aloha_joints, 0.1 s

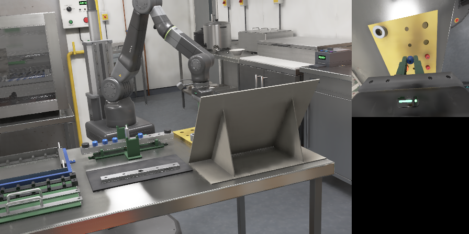R joints -32 36 91 1 53 -48, 493 195 79, 0 1 -100, -98 19 0, 18. Torso joints 470. Base. Camera 1858 -686 524, -85 47 -26, 50 86 -8
[-0.556, 0.622, 1.589, 0.010, 0.927, -0.831, 0.16, 0.470, 0.000, 0.000, 0.000]

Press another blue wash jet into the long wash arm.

[-0.470, 0.574, 1.651, 0.004, 0.917, -0.914, 0.00, 0.470, 0.000, 0.000, 0.000]
